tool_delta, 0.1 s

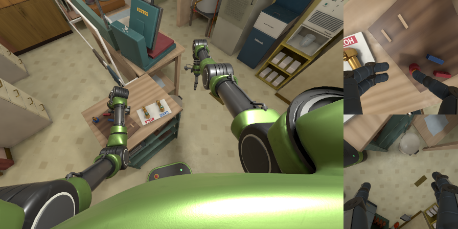R 164 753 649, -1 100 10, -3 -10 99, 126, tips 0 -75 146, 12 74 147, -12 74 147. L -345 830 409, 4 100 -1, -99 4 -10, 44, tips 0 31 130, 12 -30 131, -12 -30 131. Base. Camera 919, 0 90 44, 100 0 0

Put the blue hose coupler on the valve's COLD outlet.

R500500500 L500573499502499499501t500500500i500500500m500500500 B500500500
